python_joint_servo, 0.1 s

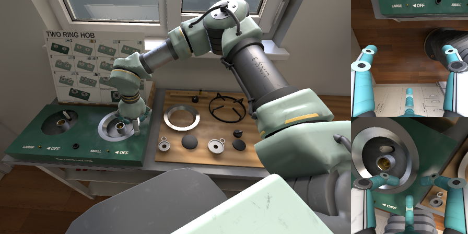R joints 106 18 -119 99 -99 69 4, 504 -49 79, 6 8 -100, -60 -79 -10, 46, tips 0 -31 132, 27 15 132, -27 15 132. L joints 125 64 -104 106 -117 129 -93, 419 370 286, 0 0 -100, 0 -100 0, 142, tips 0 82 147, 71 -41 147, -71 -41 147. Torso joints 306. Base. Head -25 49. Camera 97 -32 558, 59 -28 -75, -43 -90 0
right.servo_j([1.842, 0.312, -2.085, 1.720, -1.734, 1.205, 0.062])
right.gripper.move(0.046)
right.move_thumb(0.000, -0.031, 0.132)
right.move_index(0.027, 0.015, 0.132)
right.move_middle(-0.027, 0.015, 0.132)
left.servo_j([2.182, 1.112, -1.809, 1.855, -2.036, 2.251, -1.630])
left.gripper.move(0.142)
left.move_thumb(0.000, 0.082, 0.147)
left.move_index(0.071, -0.041, 0.147)
left.move_middle(-0.071, -0.041, 0.147)
torso.move(0.306)
base.move(0.000, 0.000, 0.000)
head.move(-0.443, 0.849)

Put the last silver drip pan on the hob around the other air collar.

right.servo_j([1.864, 0.314, -2.075, 1.722, -1.715, 1.225, 0.045])
right.move_index(0.027, 0.016, 0.132)
right.move_middle(-0.027, 0.016, 0.132)
